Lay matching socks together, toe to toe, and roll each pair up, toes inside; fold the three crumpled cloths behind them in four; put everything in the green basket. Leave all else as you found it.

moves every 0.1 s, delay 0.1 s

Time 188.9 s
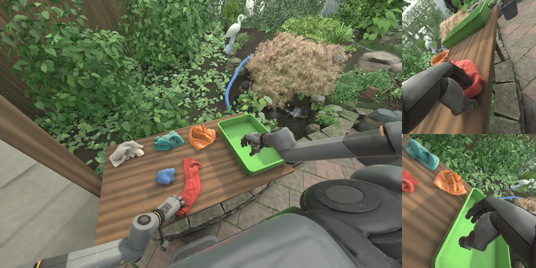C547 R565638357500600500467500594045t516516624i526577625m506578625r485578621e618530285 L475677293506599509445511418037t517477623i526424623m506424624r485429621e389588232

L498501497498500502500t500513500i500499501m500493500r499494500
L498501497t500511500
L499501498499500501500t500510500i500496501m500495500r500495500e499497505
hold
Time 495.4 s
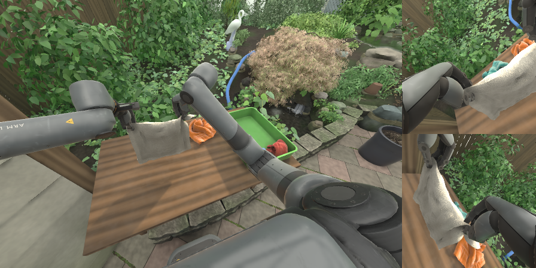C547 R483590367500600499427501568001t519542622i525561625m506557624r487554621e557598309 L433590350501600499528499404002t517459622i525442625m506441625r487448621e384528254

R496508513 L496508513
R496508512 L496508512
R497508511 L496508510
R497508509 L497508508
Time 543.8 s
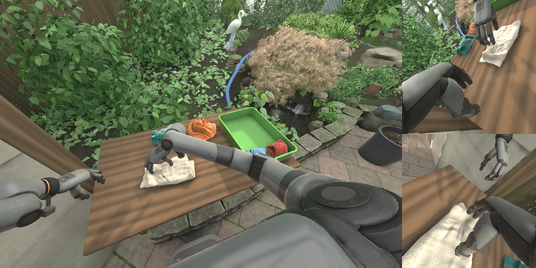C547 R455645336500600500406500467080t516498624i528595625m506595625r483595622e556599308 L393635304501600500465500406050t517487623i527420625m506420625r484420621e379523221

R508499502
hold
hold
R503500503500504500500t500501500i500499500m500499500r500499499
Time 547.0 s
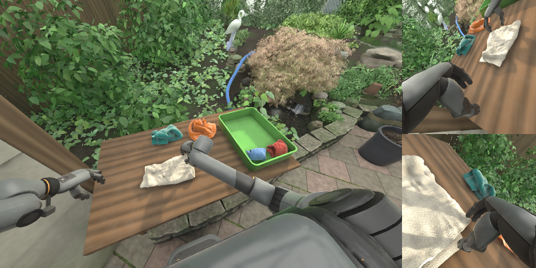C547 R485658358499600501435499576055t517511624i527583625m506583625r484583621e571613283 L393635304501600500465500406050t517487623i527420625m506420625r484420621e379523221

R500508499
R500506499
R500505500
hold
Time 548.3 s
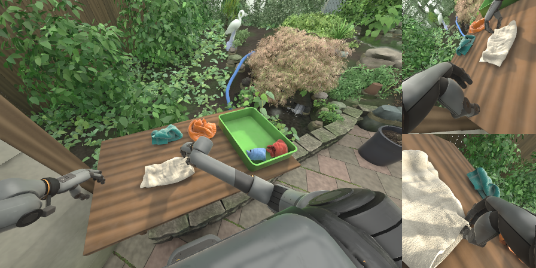C547 R485661359500600501431499572013t518539619i525566623m506572623r485574621e571612285 L393635304501600500465500406050t517487623i527420625m506420625r484420621e379523221

R500500502500496501500t499495503r501493500
R499500503500496500500t499492503i500502501m500500501r500498500
R499500503500496500500t499490503i500505501m500502501r500502500
R499500502500496500500t499488502i501507501m500503501r500504500
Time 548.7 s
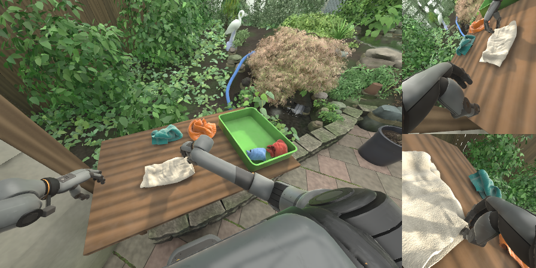C547 R484661361499600501426499568015t518534621i525564623m506568624r486567621e572611287 L393635304501600500465500406050t517487623i527420625m506420625r484420621e379523221

R499500502501496501500t499491502i500505501m500501501r500502500
R499501502501495501500t499493501i500503501r500501500
R500501502500495500500t500498501i500500501m500498500r500499500
R500501503500495500500t500504500m500499500r500495500
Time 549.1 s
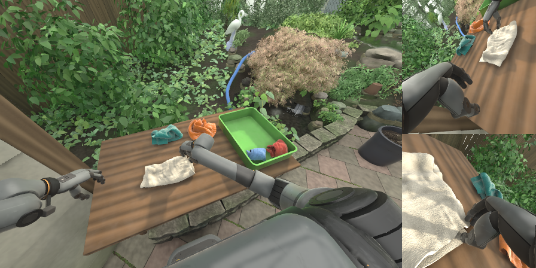C547 R484661361498600502422497562028t517525623i526570624m506569625r485570621e573610289 L393635304501600500465500406050t517487623i527420625m506420625r484420621e379523221

R499502503501495501500t501512498i500495499m500498499
R499502503501495501500t501521494i499490497m500495498
R500501502500495501500t502525492i499487496m500493498r500497500
R499501502500496501500
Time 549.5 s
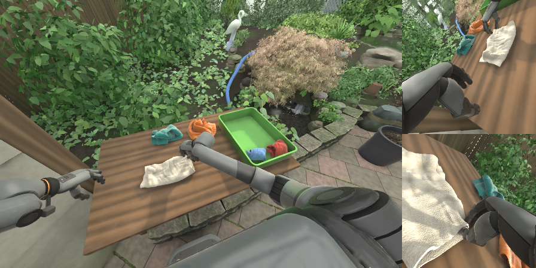C547 R483661362497600502417496556009t518539620i525563623m506565623r486565621e573608291 L393635304501600500465500406050t517487623i527420625m506420625r484420621e379523221

R499500502501496501500i499493498m500495499r500497500
R499500501501497501500t501510496i499492498r500497500
R500500501500498501500t501508497
Rt501505499i499494499m500499501r500497500
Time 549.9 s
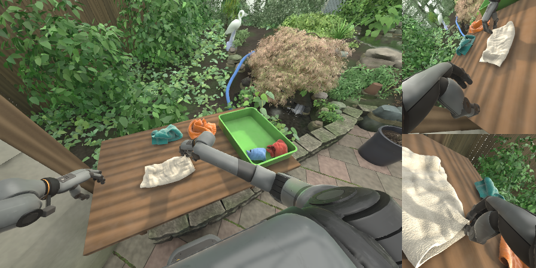C547 R483661363496600503415495552000t518544619i525562623m506560622r486561621e574607293 L393635304501600500465500406050t517487623i527420625m506420625r484420621e379523221

R500500500500499500500t500502500i500496500m500500501
Rt500499501i500497500r500498500
Rt500497502i500498500m500500501r500498500
Rt500496502i500499500
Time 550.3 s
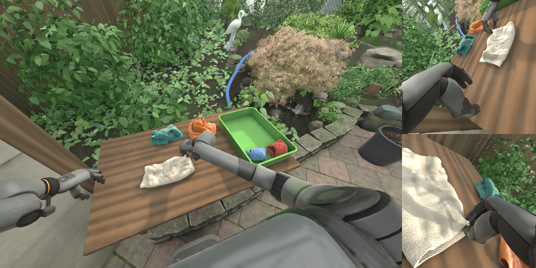C547 R483661363495600503414495551002t517542621i525561624m506560623r486559621e574607293 L393635304501600500465500406050t517487623i527420625m506420625r484420621e379523221

R500497500t500496501m500501501r500500499
R500493500t500494501i500501500r500502500
R500489500500500499500t500489501i500504500m500505500r499508500
R500486500t500493501i500502500m500502500r500505501
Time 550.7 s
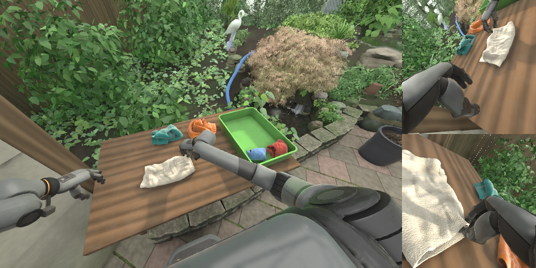C547 R483659363495600503414495551008t517537622i525561624m506561624r486559621e575607293 L393635304501600500465500406050t517487623i527420625m506420625r484420621e379523221

R500486501499500499500t500491501i500505501m500505500r499507500
R500487500t500496501i500502501m500502501r500502500
R499488499499499499500t500493500i501506500m500506500r499506500
R498490497499497499500t500499500i500501500m500501500r500501500
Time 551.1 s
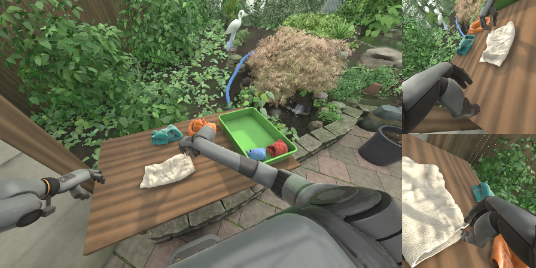C547 R483654363497600502414497551022t517528624i525566625m506566625r486566621e575605295 L393635304501600500465500406050t517487623i527420625m506420625r484420621e379523221

R497491495500495499500t500494500i501506500m500506500r499506500
R496491492500493499500t500499500i500501500m500502500r500501500
R493491490500490499500t500493500i501507500m500507500r499507500
R492491488499488499500t500499500i500501500m500501500r500501500
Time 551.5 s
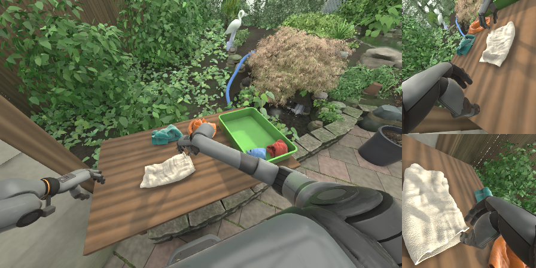C547 R481649360498600501410498543030t517524624i526570625m506570625r485570621e576604297 L393635304501600500465500406050t517487623i527420625m506420625r484420621e379523221

R491492487499487499500t500494500i501506500m500506500r499506500
R490492486499486500500t500499500i500501500m500501500r500501500
R490494486499486500500t500493500i501506500m500506500r499506500
R490495487500487500500t500499500i500501500m500501500r500501500
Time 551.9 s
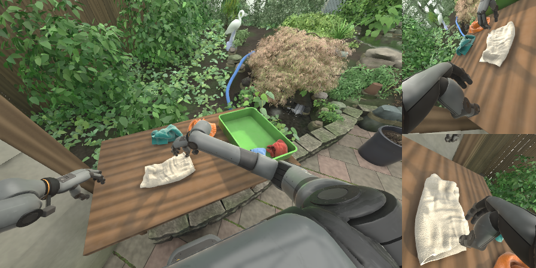C547 R477646355499600500403499524039t517519624i526575625m506575625r485575621e575601301 L393635304501600500465500406050t517487623i527420625m506420625r484420621e379523221

R489496488500487499500t500494500i501506500m500506500r499506500
R489497488500488499500t500499500i500501500m500501500r500501500
R489499490500489500500t500494500i501506500m500506500r499506500
R489500491500489500500t500499500i500501500m500501500r500501500
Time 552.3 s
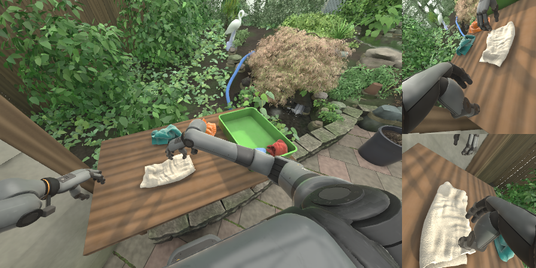C547 R472645349500600500400500505047t517515624i526579625m506579625r485579621e573599304 L393635304501600500465500406050t517487623i527420625m506420625r484420621e379523221

R488500491499489500500t500494500i501506500m500506500r499506500
R487499491499489500500t500499500i500501500m500501500r500501500
R486500491500490500500t500493500i501506500m500506500r499506500
R486500491500490500500t500498500i500501500m500501500r500501500
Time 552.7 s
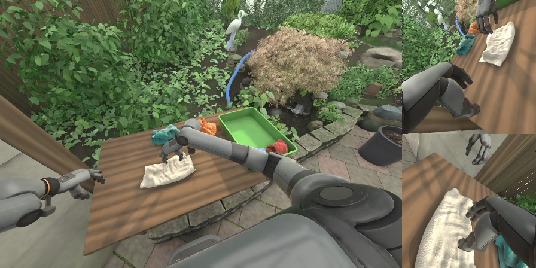C547 R467644346500600500401500489055t517511624i527583625m506583625r484583621e568598307 L393635304501600500465500406050t517487623i527420625m506420625r484420621e379523221

R488500491500490500500t500493500i501506500m500506500r499506500
R488499493500491501500t500498500i500501500m500501500r500501500
R490500494500493501500t500493500i501506500m500507500r499506500
R492499494500494500500t500490500i501510500m500510500r499510500
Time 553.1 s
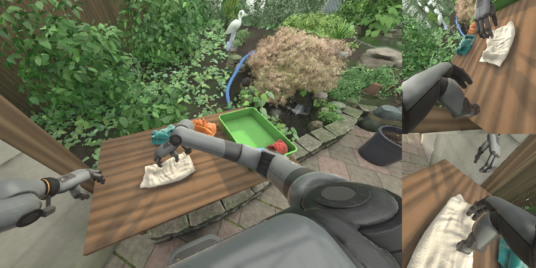C547 R461645342500600500403500475065t517506624i527587625m506587625r484588621e563597310 L393635304501600500465500406050t517487623i527420625m506420625r484420621e379523221

R496500497t500488500i501512500m500512500r499512500
R498500499500499500500
hold
hold
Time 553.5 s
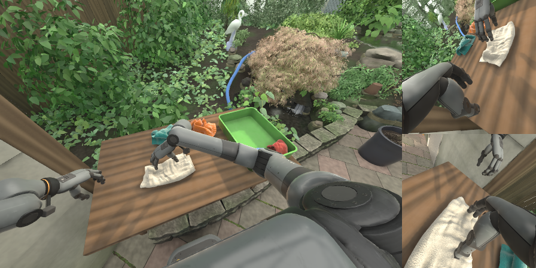C547 R459645341500600500404500470089t517494624i528600625m506599625r483599621e561596311 L393635304501600500465500406050t517487623i527420625m506420625r484420621e379523221

R500505498500499500500t500501500i500498500m500499500r500499500
R499510495t500503501m500499500r500496500
R499514493500499501500t500511502i500494501m500497500
R499517492500498501500t500503500i500496500m500496500r500497500
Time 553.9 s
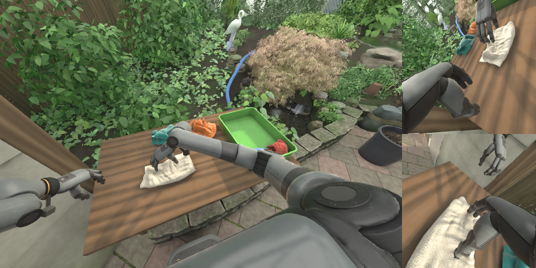C547 R459647339500600500405500469087t517495624i528598625m506599625r483597621e560597310 L393635304501600500465500406050t517487623i527420625m506420625r484420621e379523221

R499517493t500501499i500496500m500495500r500496500
R500515496500499500500t500498498m500496500
R500512498t500500499r500498500
R500510499t500503500i500498500
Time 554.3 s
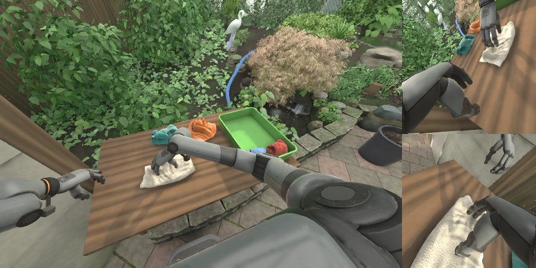C547 R459654337499600500406499467078t517499624i528593625m506594625r483593621e560599308 L393635304501600500465500406050t517487623i527420625m506420625r484420621e379523221

R500509500t500512501i499493500m500496500
R500508500t500503500i500499500m500499500
R500507500t500498500i500502500m500501500
R500507500m500502500
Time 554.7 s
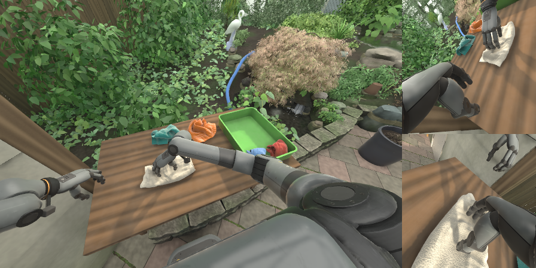C547 R459658337499600500406499467068t517505624i527590625m506591625r483593621e559600307 L393635304501600500465500406050t517487623i527420625m506420625r484420621e379523221

R500506500
R501504500
Rr500498500
R501502500t500504500i500498500m500498500r500494500
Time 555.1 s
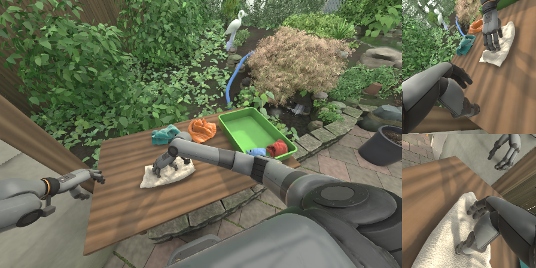C547 R459660337499600500406499467075t517501624i528592625m506593625r483593621e558600307 L393635304501600500465500406050t517487623i527420625m506420625r484420621e379523221

Rt501509501i500495501m500497500
Rt501512501i500494501m500496500
Rt501513500i500493500m500496500r500497500
Rt501518499i499490500m500494500
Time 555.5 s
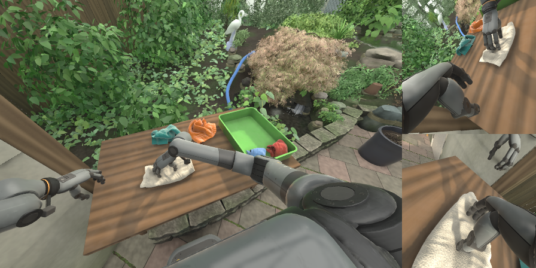C547 R459660337499600500406499467065t517508625i527588626m506590625r484588621e558600307 L393635304501600500465500406050t517487623i527420625m506420625r484420621e379523221

R501502500499500500500t501519497i499489499m500493499r500497500
Ri499489499m500491499r501493500
Rt500508498i499492498m500492499r501491500
R501502500500500500500t500498500i500498499m500496500r501494500
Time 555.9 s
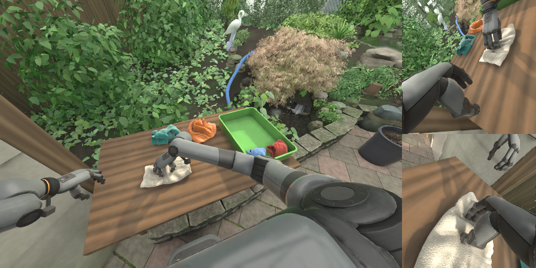C547 R459660337499600499406498467037t518526622i526577625m506581624r484584621e558600307 L393635304501600500465500406050t517487623i527420625m506420625r484420621e379523221

Rt499492501i500502500
Rt499484501i501509501m500505501r500504500
R501501501500500500500t499489501i500503501m500500501r500499500
Rt499488501i500505501m500503501r500502500
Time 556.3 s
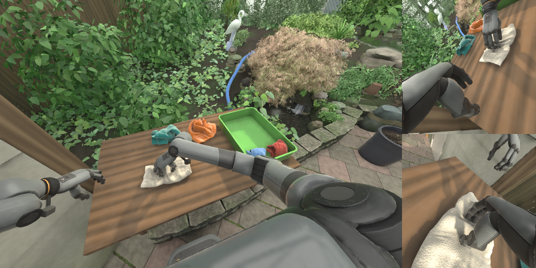C547 R459660337498600499406498467046t517518623i527580625m506581624r484581621e559601307 L393635304501600500465500406050t517487623i527420625m506420625r484420621e379523221

Rt500494501i500501500m500500501r500499500
Rt500495500r500499500
R501502500t500502500i500498500m500497500r500497500
Rt500506499m500498499r501494500
R501502500499500501500t501516498i499492499m500496499
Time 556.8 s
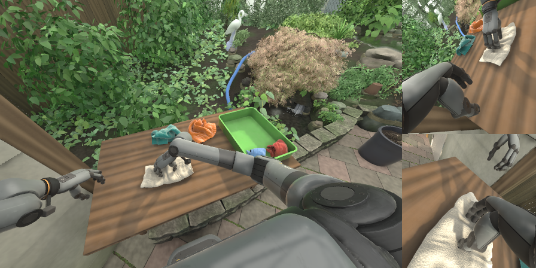C547 R459660337498600499406498467052t517511624i527581625m506580625r484580621e559601307 L393635304501600500465500406050t517487623i527420625m506420625r484420621e379523221

Rt502526496i499486498m500493499
Rt502526494i499485497m500491498r500496500
Rt502521495i499487498m500490499r501493500
R501501500500500500500i499490498m500491499r501491500
